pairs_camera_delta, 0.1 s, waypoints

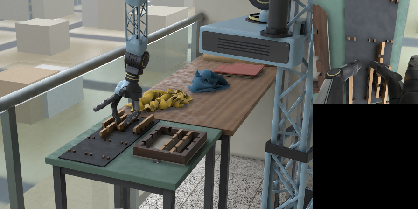R -149 62 2190, -24 94 26, -90 -31 30, 19, tips 0 -22 176, 30 122 159, 0 20 178, -30 124 157. Camera 856, 0 -95 -32

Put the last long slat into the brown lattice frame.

position x=-50 y=+0 z=+32 rotation rx=-1.6 ry=-0.6 rz=+1.2 grip=+1 thumb thumb_x=+0 thumb_y=+1 thumb_z=-1 index index_x=+0 index_y=+3 index_z=-3 middle middle_x=+0 middle_y=+0 middle_z=+0 ring ring_x=+0 ring_y=-1 ring_z=+1
